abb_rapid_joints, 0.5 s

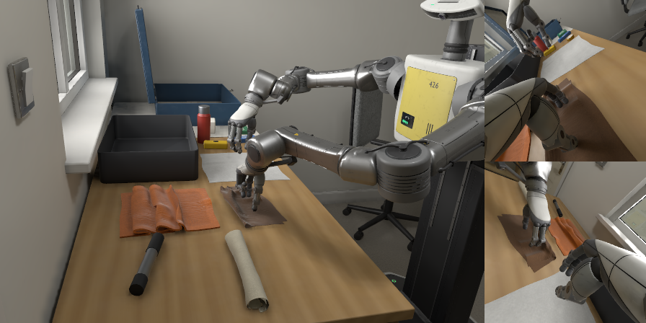R joints 50 66 -50 122 60 -62 33, 624 -219 113, 0 0 -100, 83 56 0, 29, tips 15 28 134, 25 73 135, 7 73 135, -11 43 71. L joints 67 36 -68 93 87 -52 -22, 644 -17 18, 0 -2 -100, -9 100 -2, 69, tips 12 -8 134, 26 -93 135, 7 -93 135, -11 -43 71. Torso joints 641. Base. Camera 953 1004 551, -24 -90 -36, -97 24 5
T_ROB_R: MoveAbsJ [49.6,65.6,-50.3,122.0,59.9,-61.5,33.2], vmax, fine, tool0;
T_ROB_R: g_MoveTo 29.3;
T_ROB_R: Set_thumb [14.8,27.9,134.5];
T_ROB_R: Set_index [25.4,73.5,135.4];
T_ROB_R: Set_middle [7.0,73.4,135.3];
T_ROB_R: Set_ring [-10.7,43.3,71.1];
T_ROB_L: MoveAbsJ [66.5,35.9,-68.4,93.0,87.3,-51.7,-21.7], vmax, fine, tool0;
T_ROB_L: g_MoveTo 69.0;
T_ROB_L: Set_thumb [11.7,-8.1,133.6];
T_ROB_L: Set_index [25.7,-93.3,135.3];
T_ROB_L: Set_middle [7.0,-93.4,135.1];
T_ROB_L: Set_ring [-10.9,-43.3,71.5];
Set_torso [641.2];
Set_base [0.0,0.0,0.0];

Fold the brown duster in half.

T_ROB_R: MoveAbsJ [49.6,65.5,-50.4,121.9,59.9,-61.5,33.0], vmax, fine, tool0;
T_ROB_R: g_MoveTo 29.1;
T_ROB_R: Set_thumb [14.8,28.6,133.9];
T_ROB_R: Set_index [26.0,73.0,135.1];
T_ROB_R: Set_middle [7.2,72.7,134.7];
T_ROB_R: Set_ring [-10.7,44.0,70.6];
T_ROB_L: MoveAbsJ [66.2,35.6,-68.5,92.3,87.4,-51.5,-22.4], vmax, fine, tool0;
T_ROB_L: g_MoveTo 68.9;
T_ROB_L: Set_thumb [11.7,-8.2,134.6];
T_ROB_L: Set_index [25.7,-93.5,135.3];
T_ROB_L: Set_middle [7.0,-93.0,135.1];
T_ROB_L: Set_ring [-10.9,-43.6,70.6];
